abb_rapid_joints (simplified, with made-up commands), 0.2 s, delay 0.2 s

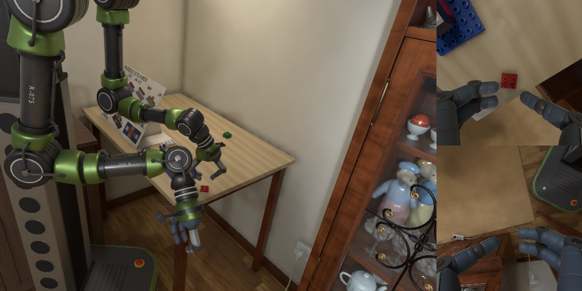R joints -6 -19 116 -43 -81 -114, 370 -278 58, -1 -12 -99, -51 86 -9, 25, tips 0 -22 130, 12 20 130, -12 20 130. L joints -31 -11 109 -20 -63 -148, 421 59 48, 0 0 -100, 100 -3 0, 29, tips 0 24 129, 12 -23 131, -12 -22 131. Torso joints 675. Base. Camera 384 -860 698, 7 87 -48, 99 -2 11
T_ROB_R: MoveAbsJ [-6.5,-19.2,116.0,-42.8,-80.8,-114.4], v10, fine, tool0;
T_ROB_R: g_MoveTo 25.1;
T_ROB_R: Set_thumb [0.0,-21.8,129.6];
T_ROB_R: Set_index [11.5,20.5,130.1];
T_ROB_R: Set_middle [-11.5,20.4,130.3];
T_ROB_L: MoveAbsJ [-30.6,-10.6,108.6,-20.3,-63.0,-147.9], v10, fine, tool0;
T_ROB_L: g_MoveTo 29.3;
T_ROB_L: Set_thumb [0.0,23.8,129.4];
T_ROB_L: Set_index [11.5,-22.8,131.0];
T_ROB_L: Set_middle [-11.5,-22.5,130.9];
Set_torso [675.1];
Set_base [0.0,0.0,0.0];

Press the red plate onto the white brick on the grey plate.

T_ROB_R: Set_thumb [0.0,-22.0,128.7];
T_ROB_R: Set_index [11.5,20.0,130.3];
T_ROB_R: Set_middle [-11.5,20.0,130.4];
T_ROB_L: MoveAbsJ [-31.1,-10.7,103.3,-21.7,-58.2,-145.1], v150, fine, tool0;
T_ROB_L: g_MoveTo 24.6;
T_ROB_L: Set_thumb [0.0,20.8,128.9];
T_ROB_L: Set_index [11.5,-19.2,130.5];
T_ROB_L: Set_middle [-11.5,-19.5,130.4];
